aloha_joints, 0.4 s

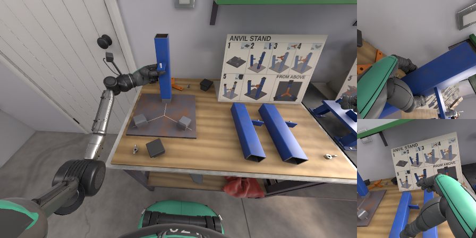R joints -18 35 68 128 -77 81 -153, 345 -384 243, 26 77 -59, 96 -24 11, 96, tips 15 -12 123, 21 106 124, 4 106 125, -13 107 122, -28 104 102. L joints 38 13 -1 80 88 -57 37, 648 107 180, 1 -99 11, -98 1 20, 44, tips 14 -20 124, 23 -78 125, 5 -79 125, -10 -43 56, -22 -42 51. Torso joints 211. Base. Head 4 42. Camera 155 6 453, 63 5 -78, 7 -100 -1
[0.662, 0.230, -0.021, 1.396, 1.535, -0.997, 0.640, 0.45, 0.014, -0.020, 0.124, 0.023, -0.078, 0.125, 0.005, -0.079, 0.125, -0.010, -0.043, 0.056, -0.022, -0.042, 0.051, -0.312, 0.606, 1.181, 2.239, -1.342, 1.414, -2.679, 1.00, 0.015, -0.012, 0.123, 0.021, 0.106, 0.124, 0.004, 0.106, 0.125, -0.013, 0.107, 0.122, -0.028, 0.104, 0.102, 0.211, 0.000, 0.000, 0.000, 0.067, 0.726]

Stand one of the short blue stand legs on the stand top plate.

[0.620, 0.215, -0.010, 1.377, 1.560, -0.995, 0.567, 0.30, 0.022, -0.058, 0.110, 0.022, -0.057, 0.121, 0.005, -0.058, 0.119, -0.010, -0.043, 0.056, -0.021, -0.041, 0.051, -0.313, 0.602, 1.184, 2.240, -1.340, 1.417, -2.681, 1.00, 0.015, -0.012, 0.123, 0.021, 0.106, 0.124, 0.004, 0.106, 0.125, -0.013, 0.107, 0.122, -0.028, 0.104, 0.102, 0.211, 0.000, 0.000, 0.000, 0.067, 0.726]
